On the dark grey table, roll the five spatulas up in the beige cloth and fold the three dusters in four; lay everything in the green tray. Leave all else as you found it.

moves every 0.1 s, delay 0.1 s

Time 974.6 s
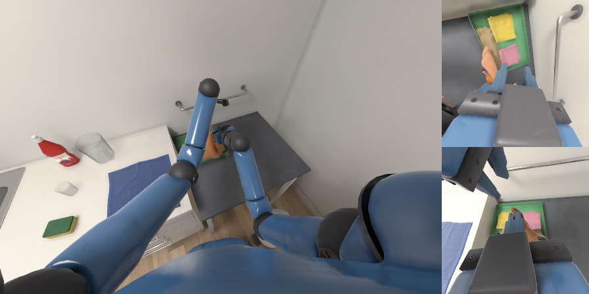C552 R492635386452544576585500553002e543651278 L477626397477590537503463593036e469612309 E490552

R501499500 L499499499
R501499500500499499500 L498498499
R503498501501499498500 L496496498499504502500
R505496502501499498500 L495494496498508503500
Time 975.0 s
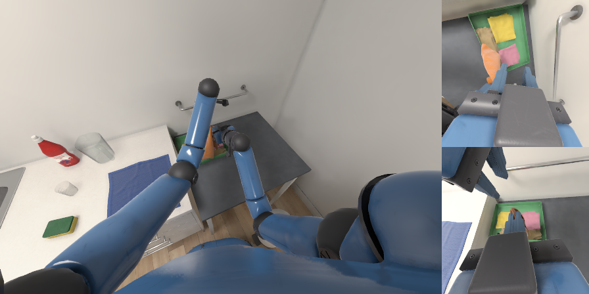C552 R492635387452544576584499554002e543651278 L477626397477590537503463593036e469612309 E490552

R508494502501498498500 L494494495498509502500
R509492503501498497500 L493494495498509502500
R510491503501497496500 L492493495498510501500
R511491504501497495500 L492493494498511501500
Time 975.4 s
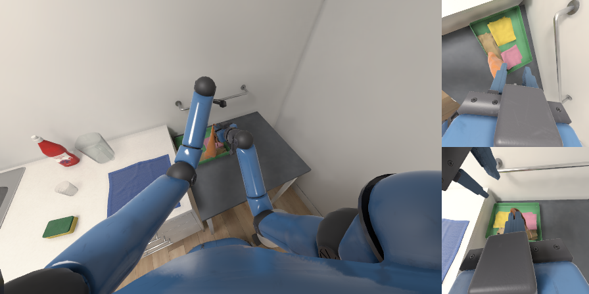C552 R495632388452545576583495556002e544650280 L474623395479590537517466593036e468613309 E490552

R512490504501497495500 L492495494499511500500
R513490504501497495500 L493496495499511500500
R512489504501496495500 L494497495499512500500
R512489504502496494500 L495498495499512499500
